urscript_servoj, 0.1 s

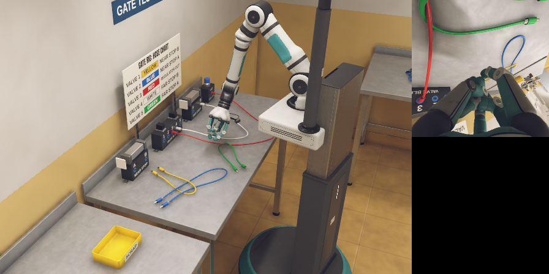R joints -4 36 130 -105 -37 22, 434 173 951, -1 58 -81, -1 81 58, 22, tips 0 24 108, 14 -4 147, -16 -18 81, 4 -7 127, -14 -4 147. Torso joints 812. Base. Camera -714 1765 2131, 51 -69 -52, -80 -60 0
servoj([-0.0710, 0.6369, 2.2672, -1.8323, -0.6442, 0.3923])
rq_move(220)
set_thumb([0.000, 0.024, 0.108])
set_index([0.014, -0.004, 0.147])
set_middle([-0.016, -0.018, 0.081])
set_ring([0.004, -0.007, 0.127])
set_little([-0.014, -0.004, 0.147])
set_torso([0.812])
set_base([0.000, 0.000, 0.0000])

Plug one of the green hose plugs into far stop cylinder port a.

servoj([-0.0824, 0.6334, 2.2633, -1.9957, -0.6725, 0.3947])
rq_move(204)
set_thumb([0.000, 0.028, 0.100])
set_index([0.014, -0.004, 0.146])
set_middle([-0.012, -0.017, 0.093])
set_ring([0.012, -0.018, 0.110])
set_little([-0.013, -0.004, 0.147])
